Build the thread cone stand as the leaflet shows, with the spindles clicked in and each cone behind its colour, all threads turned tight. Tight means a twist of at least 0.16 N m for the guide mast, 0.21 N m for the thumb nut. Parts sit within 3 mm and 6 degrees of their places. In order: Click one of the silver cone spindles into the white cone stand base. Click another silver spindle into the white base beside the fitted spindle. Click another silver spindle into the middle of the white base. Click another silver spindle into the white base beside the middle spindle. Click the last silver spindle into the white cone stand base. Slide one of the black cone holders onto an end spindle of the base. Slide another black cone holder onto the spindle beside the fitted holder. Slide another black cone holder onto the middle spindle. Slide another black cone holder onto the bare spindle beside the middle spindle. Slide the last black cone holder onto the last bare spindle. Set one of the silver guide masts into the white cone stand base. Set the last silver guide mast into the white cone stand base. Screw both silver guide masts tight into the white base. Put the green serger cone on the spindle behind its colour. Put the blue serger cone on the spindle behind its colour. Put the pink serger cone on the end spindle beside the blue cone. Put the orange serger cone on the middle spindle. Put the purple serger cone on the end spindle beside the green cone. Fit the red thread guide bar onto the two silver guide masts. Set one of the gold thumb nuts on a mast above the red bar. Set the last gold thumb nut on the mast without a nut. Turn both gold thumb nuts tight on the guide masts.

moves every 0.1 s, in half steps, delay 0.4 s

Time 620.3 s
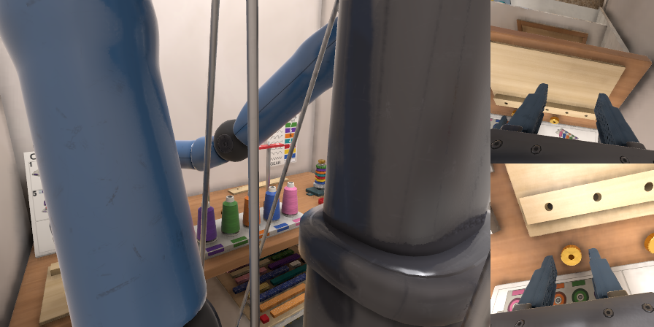C515 R422600436500600500415500447045e493526402 L422580367483594529415500448063e482548291

hold
hold
R501498498500500500460
R500500500500500500460
R500500500500500500460
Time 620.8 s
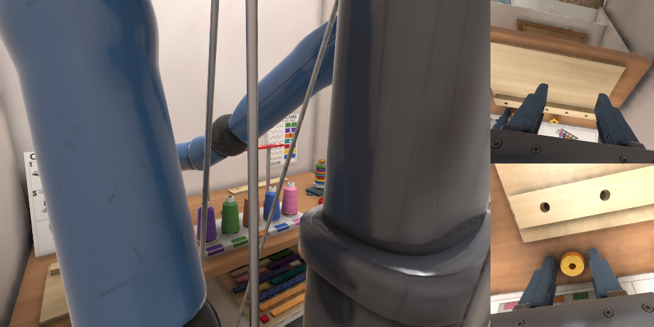C515 R422606436501600500415501447045e490523403 L422580367483594529415500447063e482548291

hold
hold
R500500500500500500467
hold
hold
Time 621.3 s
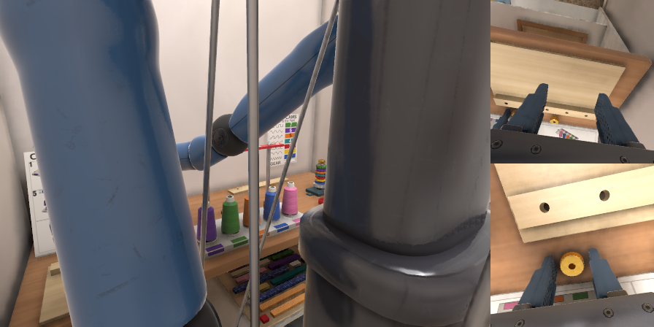C515 R422606436501600500415501447033e490523403 L422580367483594529415500448063e482548291

R501494498 L498500503500500500482
R508474495502502501500 L490502524497500498500
R517454487502504501500 L479504546493500496500
R533450473502508501500 L470504561490500494500
R547454461502512501500 L467506569490500494500
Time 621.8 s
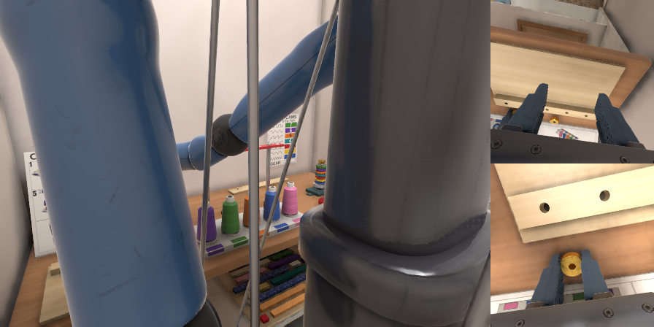C515 R422605436501600500415501447026e491523403 L422580367483594529415500447063e482548291

R564460450502514501500 L466506575490500494500
R577468439502512501500 L460508581488500493500
R586478433503510499500 L457510589488502493500
R589488432503506499500 L456512590488500493500
R591496432 L456516590488500493500
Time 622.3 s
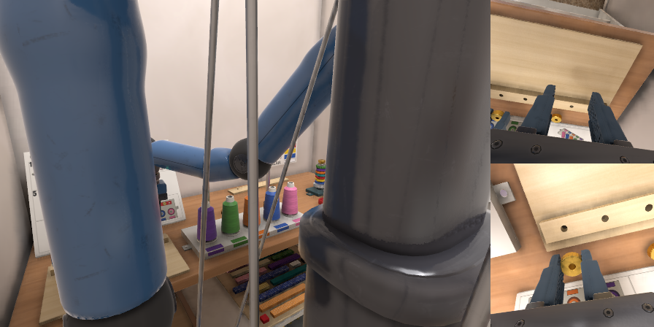C515 R432593428498600502411500455026e506539394 L414582384488597521415500447045e465554311

R595502434501500498500 L454522589488500493500
R598502440501498498500 L459534583486500492500
R603500455500496500500 L465548572486500492500
R609498471498496499500 L474554554490498494500
R613496485497494498500 L487548529495498497500
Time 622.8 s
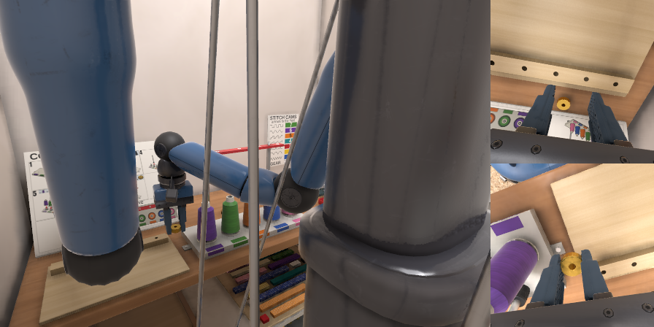C515 R456590410498600505409500459026e531551381 L402586408495600508415500448045e446550339

R614492495497492498500 L495534511498500499500
R615490505498492496500 L499518502
R611490514498492496500
R607492521498492496500
R594492523498492496500
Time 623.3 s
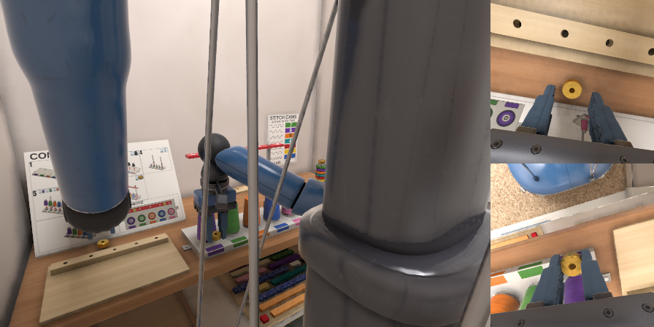C515 R486589403498600503411499454026e557554371 L396598421501600499415500447045e438543353

R570492520498494496500
R542496512
R517498506
R503500502500498500500
hold
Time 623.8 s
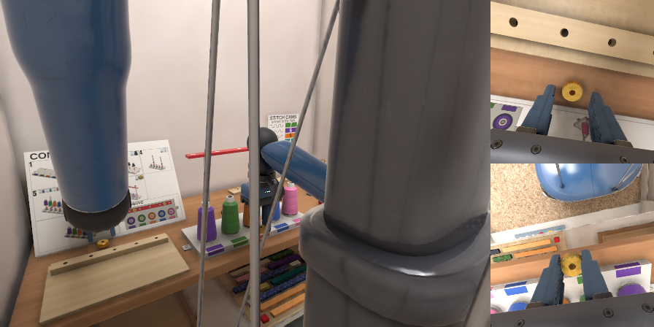C515 R512586407500600500415500448026e570551358 L396599421500600500415500447045e438543353

R500500500500500500500
L500506500
L500518500
L500528500
L501530498
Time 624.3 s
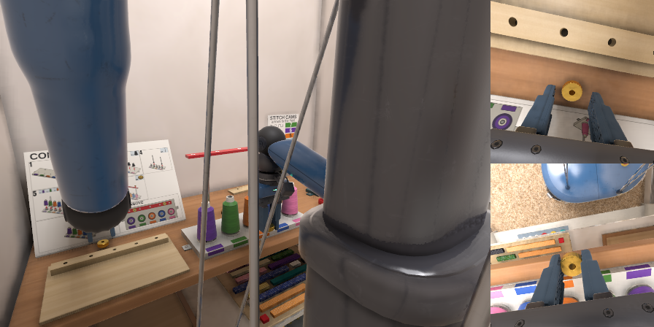C515 R514586408500600500415500447026e570551356 L396599421500600500415500447045e438543353

L501522498502500501460
L500510500502500501460
L500500500500500500460
hold
hold
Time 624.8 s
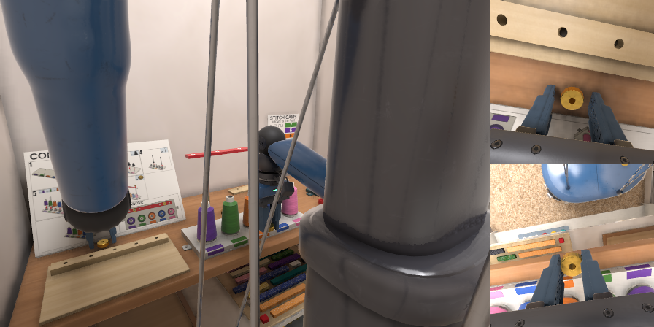C515 R514586408500600500415500447026e570551356 L396606421500600500415500447045e438544353

L500500500500500500470
hold
hold
R491504492500492500500
R474514474498472499500
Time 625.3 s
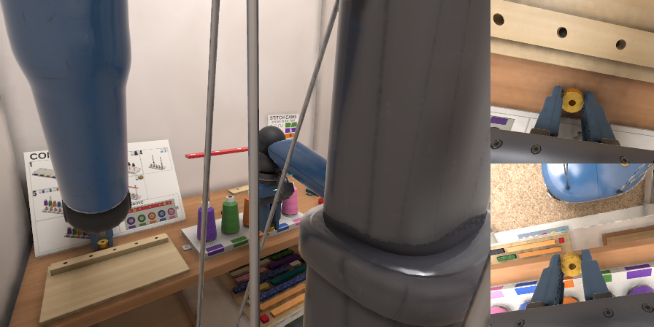C515 R514586408500600500415500447026e570551356 L396606421500600500415500447028e438544353

R452522459495448497500
R430528450496426495500
R416530453496412495500
R410526463496406495500 L500500500
R408520478498406496500
R407514495497406498500
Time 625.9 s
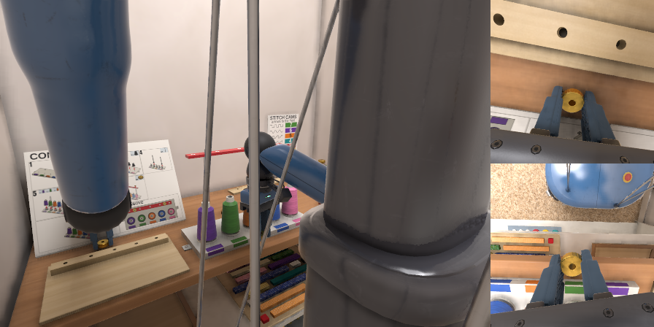C515 R504591400503600499440501420026e570552363 L396606421500600500415500447028e438544353

R406506512498404499500
R405500529500404500500
R407494541500406500500
R408488554499408502500
R411484565499412502500
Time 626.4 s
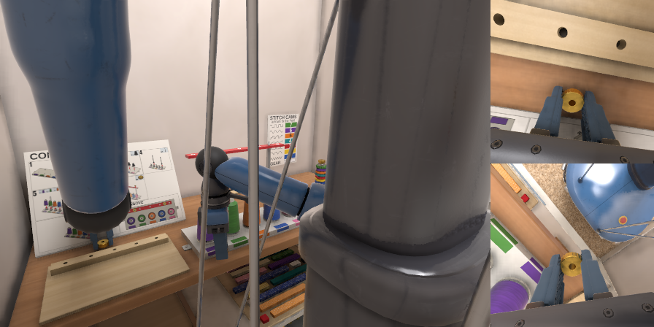C515 R479596396507600502525500403026e550554374 L396606421500600500415500447028e438544353

R417482571499416502500
R422478577498422503500
R429476581498426503500
R438472586499430502500 L503492499500496500500
R446470591497436501500 L504472498500486500500
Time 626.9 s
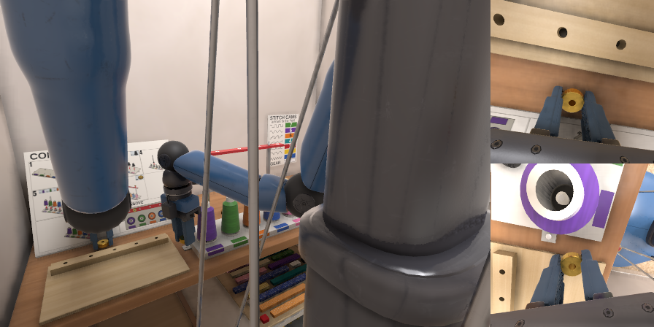C515 R454593412504600505589499455026e526550382 L396606421500600500415500447028e438544353

R459468597497442501500 L509458496500468500500
R477466599497452501500 L515458495498442499500
R498464599497464501500 L525460490498420499500
R522464598497480501500 L537462485500410500500
R545466591500498500500 L549466478500406500500
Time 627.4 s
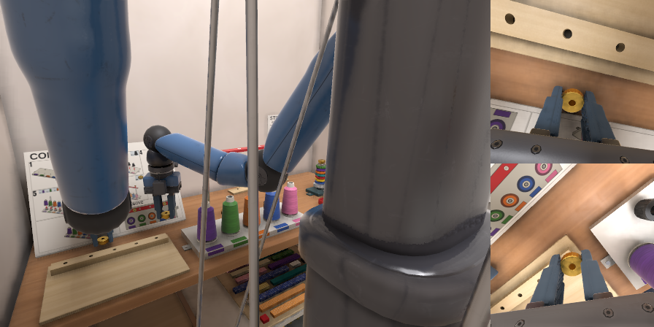C515 R438586436500600503599499517026e508539397 L397601420500600500422500437028e439544352

R563468581500514500500 L558470475500406500500
R576468570500526500500 L561476474500406500500
R583472560498534499500 L561482474498408499500
R577480547498534499500 L552486476499420497500
R558486531498526499500 L538490484500442500500
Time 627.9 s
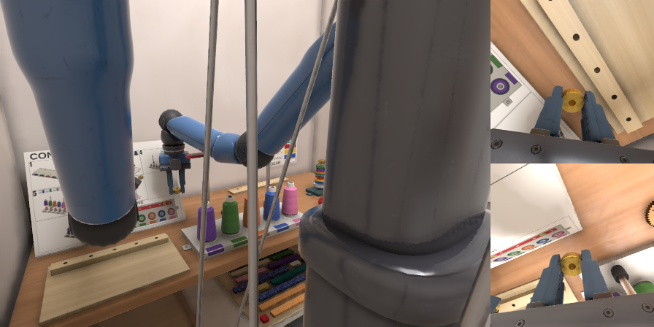C515 R446577462500600501596500529026e507532411 L408591416500600500494500400028e445548346

R536492518501518498500 L522496490500464500500
R515496507 L508498495500484500500
hold
hold
L500500500
